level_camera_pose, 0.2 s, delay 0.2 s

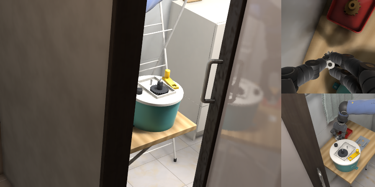R -40 979 1650, -14 97 -20, 52 24 82, 5, tips 0 -14 177, 15 12 178, -15 13 178. Base. Camera 1083, 5 50 86, 100 -10 0
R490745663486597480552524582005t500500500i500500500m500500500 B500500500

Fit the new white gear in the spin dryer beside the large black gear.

R496724670483596479560527576000t500509496i500494497m500493497
